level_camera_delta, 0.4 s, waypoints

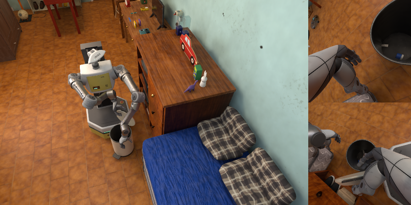R -332 1726 1354, 78 61 -12, -59 67 -44, 59, tips 12 13 134, 25 88 136, 6 89 135, -11 89 131. L -276 1904 1079, 47 88 0, 83 -45 32, 74, tips 11 -6 134, 25 -96 135, 7 -96 136, -11 -97 132. Camera 2315, 0 76 65, 100 0 0

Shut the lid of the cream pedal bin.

R500500500500500500499t500500500i500500500m500500500r500500500 L503499495498500500501t499500500i500500500m500501500r500500500
